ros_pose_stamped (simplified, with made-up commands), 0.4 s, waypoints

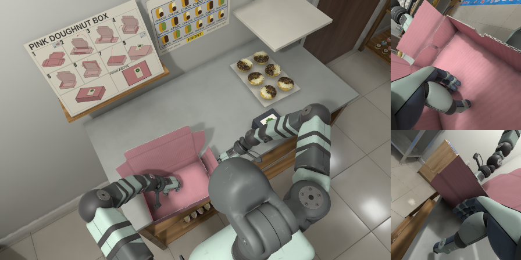R 406 -195 832, 3 23 -97, 13 96 23, 66, tips 13 -5 104, 17 74 105, 3 72 105, -10 74 102. L 439 62 818, 1 16 -99, 2 99 16, 33, tips 13 -18 105, 18 -64 106, 4 -62 106, -11 -61 102. Base. Camera 28 95 1987, 46 -21 -86, -51 -86 -7
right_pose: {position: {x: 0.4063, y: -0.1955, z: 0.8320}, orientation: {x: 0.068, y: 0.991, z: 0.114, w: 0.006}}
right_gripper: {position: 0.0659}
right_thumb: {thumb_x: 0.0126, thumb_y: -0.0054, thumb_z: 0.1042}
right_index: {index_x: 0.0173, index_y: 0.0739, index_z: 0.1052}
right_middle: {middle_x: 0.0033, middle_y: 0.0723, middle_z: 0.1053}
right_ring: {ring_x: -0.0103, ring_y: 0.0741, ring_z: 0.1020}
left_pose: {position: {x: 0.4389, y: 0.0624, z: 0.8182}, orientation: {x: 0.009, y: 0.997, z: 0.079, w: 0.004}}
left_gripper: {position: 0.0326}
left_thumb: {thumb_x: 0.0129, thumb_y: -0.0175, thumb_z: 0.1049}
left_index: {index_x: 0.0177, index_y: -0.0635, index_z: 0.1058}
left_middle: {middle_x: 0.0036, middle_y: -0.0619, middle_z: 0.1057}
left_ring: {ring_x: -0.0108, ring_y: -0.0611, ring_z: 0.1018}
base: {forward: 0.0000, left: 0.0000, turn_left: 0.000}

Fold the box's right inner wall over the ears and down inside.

right_pose: {position: {x: 0.4096, y: -0.1708, z: 0.8611}, orientation: {x: 0.067, y: 0.976, z: 0.206, w: 0.011}}
right_gripper: {position: 0.0414}
right_thumb: {thumb_x: 0.0125, thumb_y: 0.0113, thumb_z: 0.1046}
right_index: {index_x: 0.0173, index_y: 0.0638, index_z: 0.1052}
right_middle: {middle_x: 0.0032, middle_y: 0.0648, middle_z: 0.1053}
right_ring: {ring_x: -0.0103, ring_y: 0.0647, ring_z: 0.1021}
left_pose: {position: {x: 0.4381, y: 0.0658, z: 0.8119}, orientation: {x: 0.009, y: 0.996, z: 0.087, w: 0.004}}
left_gripper: {position: 0.0339}
left_thumb: {thumb_x: 0.0130, thumb_y: -0.0176, thumb_z: 0.1049}
left_index: {index_x: 0.0177, index_y: -0.0669, index_z: 0.1069}
left_middle: {middle_x: 0.0036, middle_y: -0.0609, middle_z: 0.1059}
left_ring: {ring_x: -0.0107, ring_y: -0.0605, ring_z: 0.1025}
base: {forward: 0.0000, left: 0.0002, turn_left: 0.000}
